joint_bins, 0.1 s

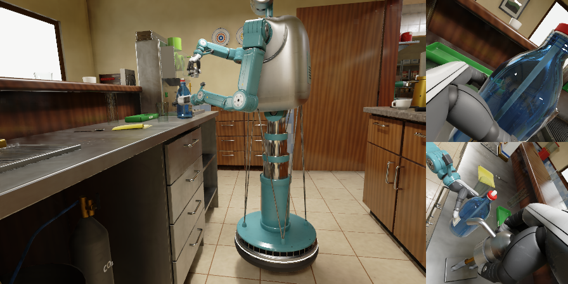R joints 92 29 -71 69 105 -77 -40, 554 -115 1172, 0 -1 -100, 19 98 0, 36, tips 16 21 124, 21 73 125, 4 71 125. L joints 6 10 -22 103 -5 -24 97, 533 75 991, 55 -80 -25, -82 -57 0, 95, tips 15 10 124, 21 -102 125, 4 -98 125. Torso joints 396. Base. Camera -274 1358 1026, 43 -89 -18, -90 -43 -4

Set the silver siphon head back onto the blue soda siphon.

133 122 120 143 110 141 173 56 128 128 128 128 128 128 128 128 128 128 128 128 128 128 128 128 210 128 124 129 128 131 129 128 126 128 128 128 128 128
